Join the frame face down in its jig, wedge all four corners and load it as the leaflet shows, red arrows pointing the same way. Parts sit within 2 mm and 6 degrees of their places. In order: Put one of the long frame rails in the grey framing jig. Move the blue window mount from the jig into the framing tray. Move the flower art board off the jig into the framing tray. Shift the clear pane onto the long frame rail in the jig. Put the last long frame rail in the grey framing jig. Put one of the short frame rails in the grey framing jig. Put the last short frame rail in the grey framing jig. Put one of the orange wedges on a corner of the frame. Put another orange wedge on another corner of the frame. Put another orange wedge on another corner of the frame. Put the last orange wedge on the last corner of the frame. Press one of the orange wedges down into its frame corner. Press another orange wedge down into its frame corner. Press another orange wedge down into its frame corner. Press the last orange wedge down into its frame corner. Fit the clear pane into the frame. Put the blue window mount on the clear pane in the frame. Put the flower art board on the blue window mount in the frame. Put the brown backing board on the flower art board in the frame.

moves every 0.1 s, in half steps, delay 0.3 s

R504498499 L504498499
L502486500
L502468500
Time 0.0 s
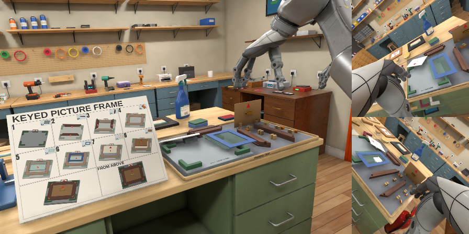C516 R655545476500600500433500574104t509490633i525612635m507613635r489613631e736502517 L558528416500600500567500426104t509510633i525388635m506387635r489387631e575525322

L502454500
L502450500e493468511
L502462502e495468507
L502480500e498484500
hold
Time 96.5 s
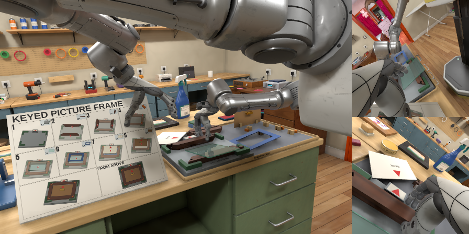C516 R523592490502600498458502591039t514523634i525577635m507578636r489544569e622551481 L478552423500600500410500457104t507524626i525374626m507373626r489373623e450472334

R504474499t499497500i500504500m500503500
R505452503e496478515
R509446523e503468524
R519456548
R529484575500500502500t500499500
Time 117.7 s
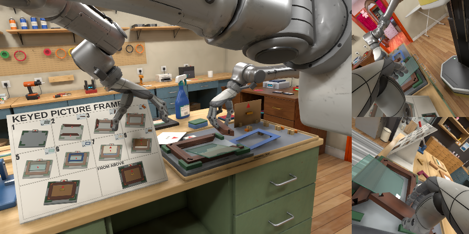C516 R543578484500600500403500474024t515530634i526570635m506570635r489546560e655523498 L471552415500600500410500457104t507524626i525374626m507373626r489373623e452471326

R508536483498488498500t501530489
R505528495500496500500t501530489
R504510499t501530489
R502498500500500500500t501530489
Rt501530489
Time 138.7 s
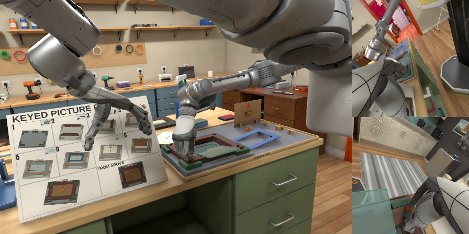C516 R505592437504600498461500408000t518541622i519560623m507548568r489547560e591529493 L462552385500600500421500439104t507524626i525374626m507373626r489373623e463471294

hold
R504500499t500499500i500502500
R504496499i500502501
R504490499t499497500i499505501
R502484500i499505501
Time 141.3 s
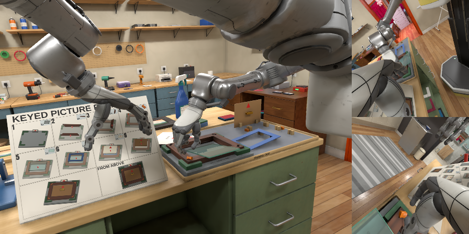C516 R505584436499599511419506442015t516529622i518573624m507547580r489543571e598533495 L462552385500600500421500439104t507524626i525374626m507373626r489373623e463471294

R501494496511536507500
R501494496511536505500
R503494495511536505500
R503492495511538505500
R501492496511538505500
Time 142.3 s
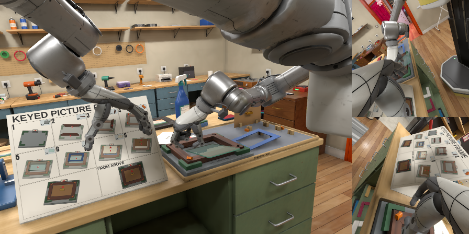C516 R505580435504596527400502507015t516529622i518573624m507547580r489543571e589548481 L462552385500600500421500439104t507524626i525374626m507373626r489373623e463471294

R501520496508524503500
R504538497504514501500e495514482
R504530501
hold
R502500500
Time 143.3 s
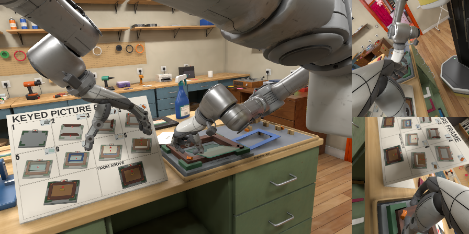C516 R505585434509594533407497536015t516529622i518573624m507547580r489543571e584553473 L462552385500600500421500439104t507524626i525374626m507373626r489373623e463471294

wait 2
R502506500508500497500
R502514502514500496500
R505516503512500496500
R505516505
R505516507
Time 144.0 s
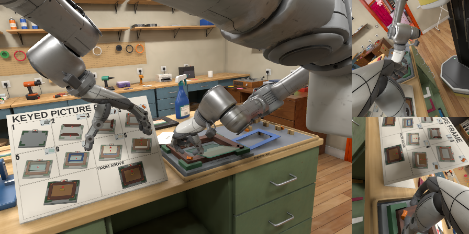C516 R505587435510592537407496535015t516529622i518573624m507547580r489543571e583553472 L462552385500600500421500439104t507524626i525374626m507373626r489373623e463471294

R505516507
hold
hold
R502498500
Rt500503500i500496500
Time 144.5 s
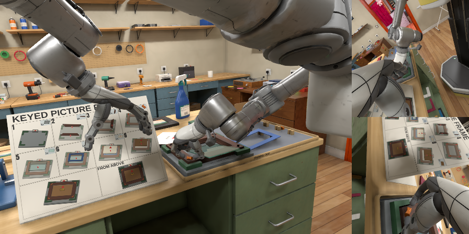C516 R506591436511591539407497535015t516529622i518573624m507547580r489543571e584554472 L462552385500600500421500439104t507524626i525374626m507373626r488373623e463471294

Rt501505500i501495500
Ri501495500
Rt501505500i501495500
Rt501505500i500495500
Rt501505500i500495500
Rt500501500i500498499
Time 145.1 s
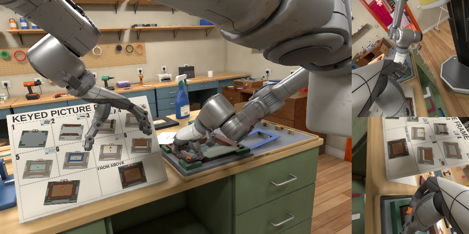C516 R505591436511591539406496535007t517534622i519567624m507547580r489543571e584554472 L462552385500600500421500439104t507524626i525374626m507373626r489373623e463471294

Rt500504498i501495497m500500498r500500498
Rt500507497i501493496m500500496r500500497
Rt500507498r500500497
Rt500508498m500500496r500500497
Rt500508498m500500497r500500497
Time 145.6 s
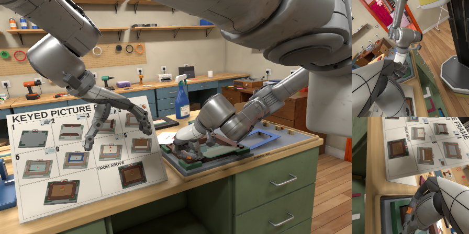C516 R505591436511591539406496535005t517535622i519565623m507547578r489544570e584554472 L462552385500600500421500439104t507524626i525374626m507373626r488373623e463471294

Rt500508498m500500497r500500497
Rt500507498m500500497r500500497
hold
R504490499t500507497m500500497r500501497
R504476499
R510466515496500503500t500507497m500501497r500501498
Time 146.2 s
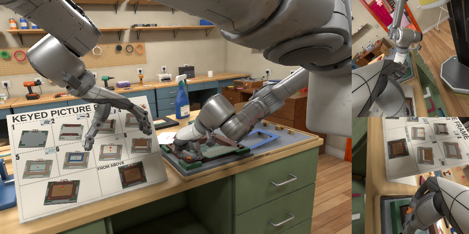C516 R505591436511591539406496535004t517535623i519565623m507547572r489544564e584554472 L462552385500600500421500439104t507524626i525374626m507373626r489373623e463471294

R521466537487500506500
R535476564477500511500t500508498m500501498r500501499e575492562
R544486581470498514500t500508498i501494498m500501499
R549492588468498515500t500508498r500502499
R549494590468498515500t500507497
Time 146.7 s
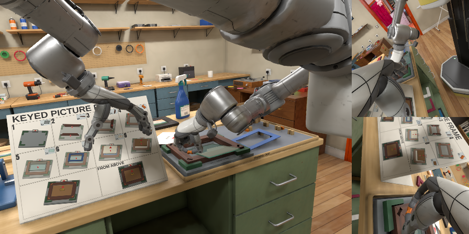C516 R508585441509594533407496535005t517535622i519565623m507548569r489545562e592552479 L462552384500600500421500439104t507524626i525374626m507373626r488373623e463471294

R549496588468498515500t500507497
R549496588466498515500t500507497e629476540
R549496588466498515500t500507498
R549496590468498515500t500507498
R549498590468498515500t500507498
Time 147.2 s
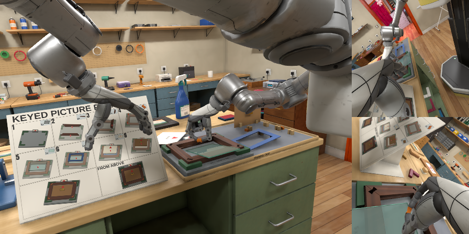C516 R519583463496600505406494535005t517535622i519565624m507548568r489547560e626550493 L462552385500600500421500439104t507524626i525374626m507373626r489373623e463471294

R547498590466498515500t500508497
R547500586466498515500t500508497
R546502584468500515500t500508497
R538514567475500512500t500507498
R521532537487500508500t500507498
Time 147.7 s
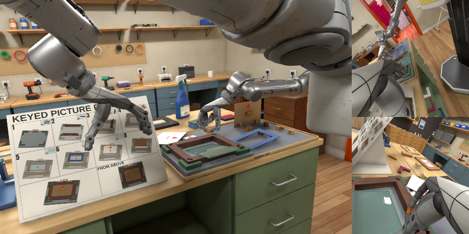C516 R530583485484595474406493535005t517535622i519565624m507548568r489547560e653539499 L463552385500600500421500439104t507524626i525374626m507373626r489373623e463471294

R508534511t500508497
R502520498t500508497
Rt500508497
Rt500508497
Rt500508497
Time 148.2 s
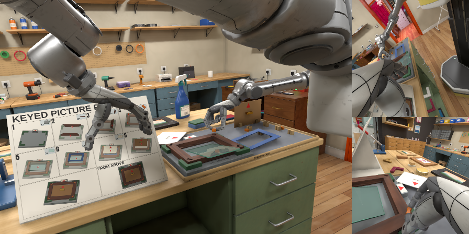C516 R536588496477589461407492535005t517535622i519565624m507548568r489547560e659535499 L463552385500600500421500439104t507524626i525374626m507373626r489373623e463471294

R502500500498502502500t500508497
R502504500499504504500t500508497
R504508499499504506500t500508497
R504506497t500508497
R502504498t500508497
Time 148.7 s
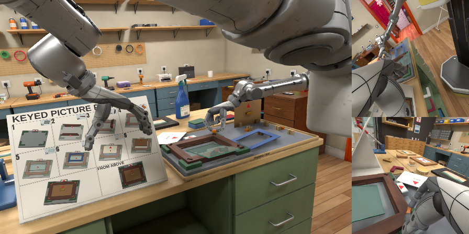C516 R536589496476589461407491536005t517535622i519565624m507548568r489547560e660536498 L463552385500600500421500439104t507524626i525374626m507373626r489373623e463471294

R502504498t500508497
R502504500t500508497
R502502500t500508497
Rt499508497
Rt499508497
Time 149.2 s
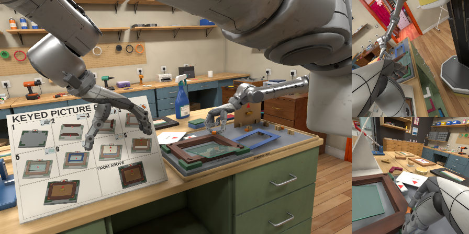C516 R536591496474588461408489538005t517535622i519565624m507548568r489547560e660538497 L463552385500600500421500439104t507524626i525374626m507373626r489373623e463471294

Rt499508497
Rt499508498
R502502498t499508498
Rt499508497
R502504498t499508497
Rt499507497
Rt499507498
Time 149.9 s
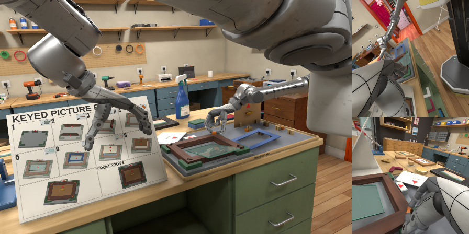C516 R536591496474588461408489538005t517535622i519565624m507548568r489547560e660538497 L463552385500600500421500439104t507524626i525374626m507373626r488373623e463471294

Rt499508498
Rt499508498
Rt499508498
Rt500504499i501497499
R502500498t500500499i500499500
Rt500499500i500501500
Rt500499500
Rt500499500i500501500
R502498500t500498500i500501500
R502496500t499495501i499504500
R502492500t499494501i499505500
R502486498t499496500i499503500
R502482498t500499500i500501500m500499504r500499503
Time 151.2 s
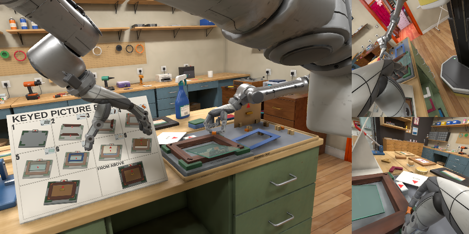C516 R536591496474588461408489538008t517533622i519567624m507548568r489547560e660538497 L463552385500600500421500439104t507524626i525374626m507373626r489373623e463471294

R502480498t500501500m500499506r500497506
R502478500m500500506r500497507
R502480500i500501500m499500507r500498507e497482508
Rm499500506
Rr500500503
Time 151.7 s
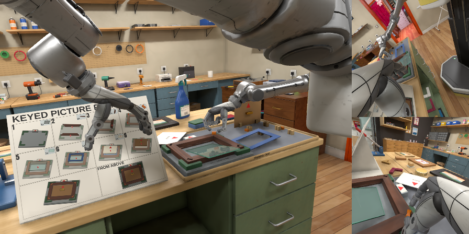C516 R536588496474588461408489538014t516529622i518571624m507547572r489545565e661536498 L463552385500600500421500439104t507524626i525374626m507373626r488373623e463471294

Rm500500502
hold
R507488505t500498500i500501500m500500501
R514468514
R530464526503508495500
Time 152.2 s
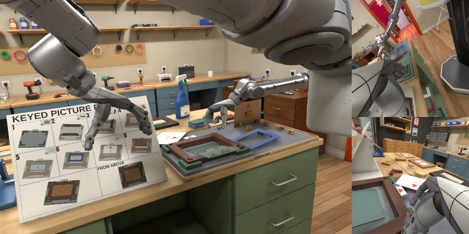C516 R536586496474588461408489538014t516529622i518572624m506547579r489544571e661535498 L462552385500600500421500439104t507524626i525374626m507373626r489373623e463471294

R553482535508520489500
R570504539514526484500
R574516540516530482500
R572520540516532482500
R572522540516532482500
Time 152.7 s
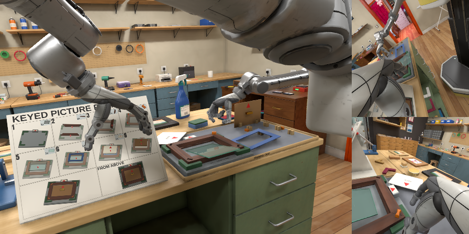C516 R546581503476592469412493548016t516528622i518573624m506547580r489544571e669530498 L462552385500600500421500439104t507524626i525374626m507373626r488373623e463471294

R572522540516532482500
R572524540516532482500
R570522539516530482500
R572522538515530480500
R568522537516530482500e513502492
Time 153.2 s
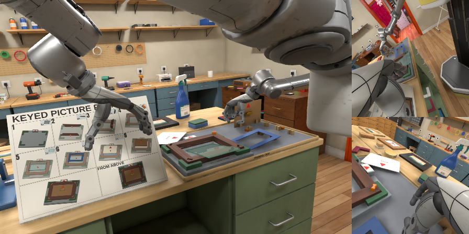C516 R565587515484598487429498570016t516528622i518573624m506547580r489544571e679532492 L463552385500600500421500439104t507524626i525374626m507373626r488373623e463471294

R561520534514528484500
R544514524510520486500
R522506511
hold
hold
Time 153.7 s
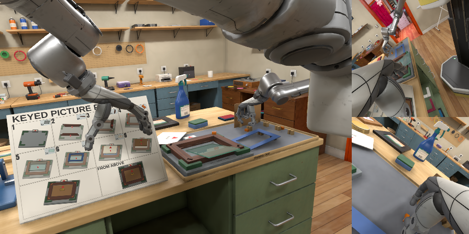C516 R581592525497600501447498585016t516528622i518573624m506547580r489544571e684532489 L463552385500600500421500439104t507524626i525374626m507373626r489373623e463471294

hold
hold
hold
R500500498
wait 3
R500508500500502500500
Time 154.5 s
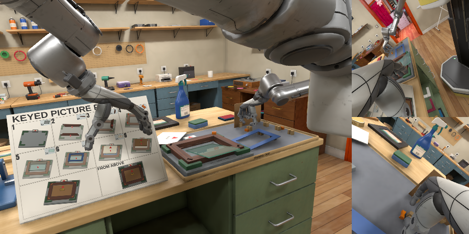C516 R581593525499600502448498585016t516528622i518573624m506547580r489544571e683533489 L463552385500600500421500439104t507524626i525374626m507373626r489373623e463471294

R500518502502504500500
R500524502
R500524500500502500500
R500524498
R502520500
R504510499
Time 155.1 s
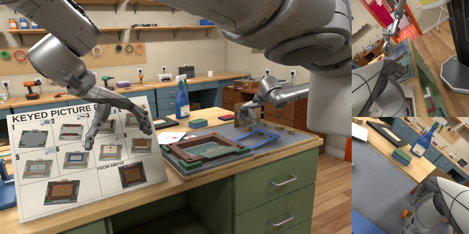C516 R581597526499600502449497586016t516528622i518573624m506547580r489544571e682536488 L463552385500600500421500439104t507524626i525374626m507373626r489373623e463471294

R502502498
hold
Rt500502500i500498500
Rt501505500i500495500
Ri500495500
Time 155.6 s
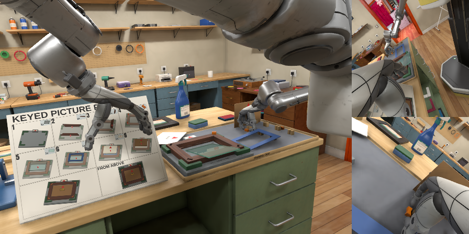C516 R581600525499600502450498586016t516528622i518573624m506547580r489544571e682538487 L463552385500600500421500439104t507524626i525374626m507373626r488373623e463471294

Rt501505500i501494500
Rt501505500i501494500
Rt501505500i501494500
Rt501502500i500499499
Rt500503499i500497498
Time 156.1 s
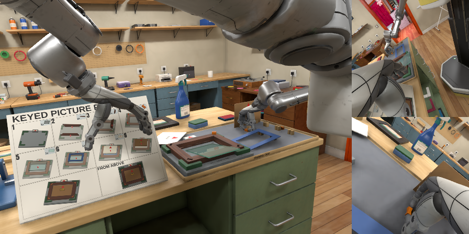C516 R581600525499600502450498586007t517534622i519567624m506547580r489544571e682538488 L463552385500600500421500439104t507524626i525374626m507373626r488373623e463471294

Rt501506498i501494497m500500497r500500497
Rt500507498i501492497
Rt500507498m500500497r500500497
Rt501507498m500500497r500500497
Rt500507498m500500497r500500497
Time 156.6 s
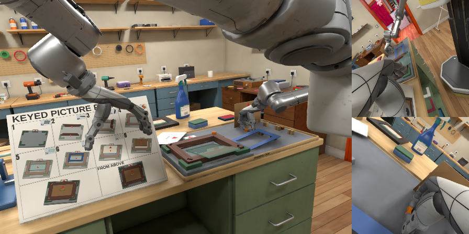C516 R581600525499600502450498586004t517535622i519565624m507547578r489544569e682538488 L463552385500600500421500439104t507524626i525374626m507373626r489373623e463471294

Rt500507498m500500497r500500497
Rm500500497r500501497
R502496500
R502480500t500507498m500500497r500501497
R499460496
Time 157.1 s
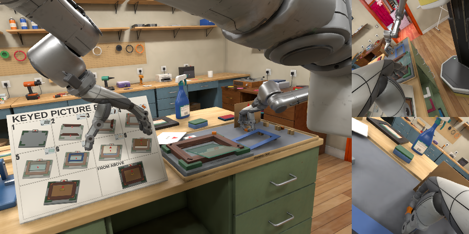C516 R581600525499600502450498586004t517536622i519565624m507547573r489544564e682538488 L463552385500600500421500439104t507524626i525374626m507373626r488373623e463471294

R492440487500498500500t500507498m500500497r500501498
R478434473500494500500
R458454449500488500500t500507498m500501498r500502499e472494518
R441478430500484500500e456518514
R432490419500484500500e443536512
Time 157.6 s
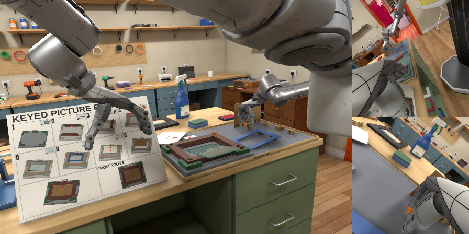C516 R579590523499600502448497585004t517536622i519565624m507547569r489546561e682534490 L463552385500600500421500439104t507524626i525374626m507373626r488373623e463471294

R432494417500484500500e437542509
R432494417498482500500e432538508
R432492419498482500500e428536506
R432494419500482500500t500507498e424536505
R432494419500482500500t500507498e422534503
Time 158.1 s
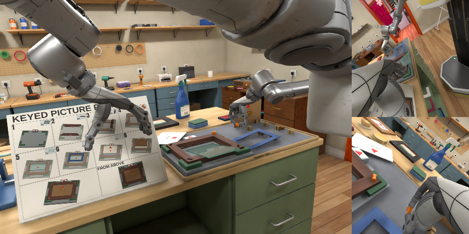C516 R562586503498600502436497577005t517536622i519565624m507548568r489547560e668541493 L462552385500600500421500439104t507524626i525374626m507373626r488373623e463471294

R432492419498482502500t500507498e419532499
R432492417498482502500t500507498e417530498
R434494419500482500500t500507498
R434494419500482500500t500507498
R434492419500482500500t500507498
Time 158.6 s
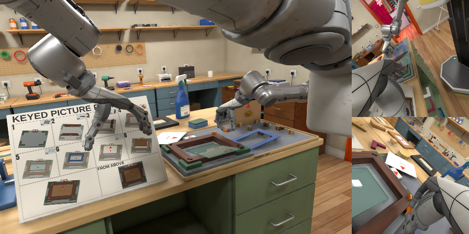C516 R543585482498600502425497566005t517536622i519565624m507548568r489547560e647550493 L462552385500600500421500439104t507524626i525374626m507373626r489373623e463471294

R434492419498482500500t500507498e409512485
R434494420498482500500t500507498e411508484
R434494420500482502500t500507498e412506478
R434492419500482502500t500507498e411506474
R434492419498482500500t500507498e413502470
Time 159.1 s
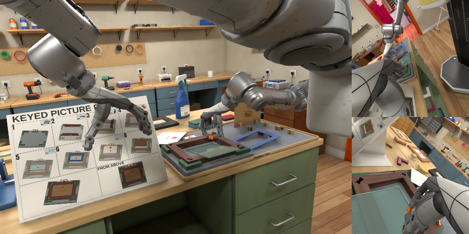C516 R525584460498600501415498553005t517536622i519565624m507548568r489547560e623555489 L462552385500600500421500439104t507524626i525374626m507373626r488373623e463471294

R436496422498482500500t500507498e417502467
R441500428500484502500t500507498e427500468
R463518453500490502500t500507498
R485536480t500507498
R499530496t500507498
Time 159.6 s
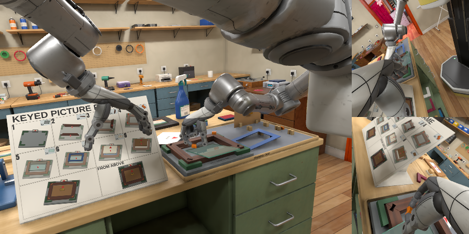C516 R508583440498600501408498539005t517536622i519565624m507548568r489547560e601556481 L462552385500600500421500439104t507524626i525374626m507373626r488373623e463471294

Rt500507498
Rt500507498
Rt500507498
Rt500507498
Rt500507498
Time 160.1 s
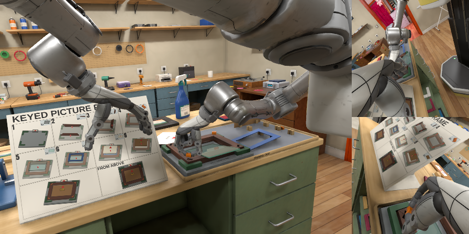C516 R505588437498600501407497537005t517536622i519565624m507548568r489547560e600558479 L463552385500600500421500439104t507524626i525374626m507373626r489373623e463471294

R506498501t500507498
Rt500507497
R504498501t499507497
Rt499507498
Rt499507498
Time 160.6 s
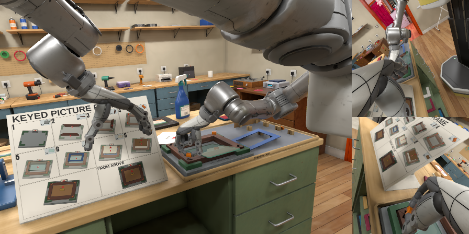C516 R506588437498600501407497537005t517536622i519565624m507548568r489547560e601558479 L462552385500600500421500439104t507524626i525374626m507373626r489373623e463471294

Rt499507498
R504500499t499507498
R504504499502498500500t499507498
R504508499504498499500t499507498
R504508499t499507498
